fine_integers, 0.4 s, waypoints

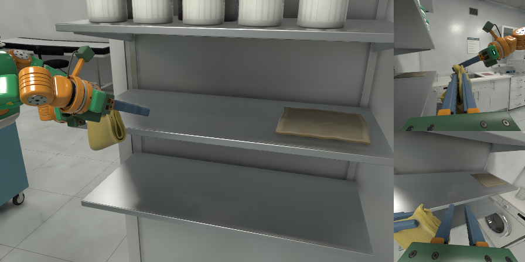R 559 0 1211, 41 82 -40, 90 -44 2, 26. L 461 20 1196, 94 -28 18, -30 -95 7, 10. Camera 892 -656 1451, -27 89 -37, 96 29 0
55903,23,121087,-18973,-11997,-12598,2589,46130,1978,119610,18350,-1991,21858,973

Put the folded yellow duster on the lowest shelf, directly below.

55888,-34,121094,-18972,-12003,-12589,2589,44656,-108,111250,19563,-898,21928,568
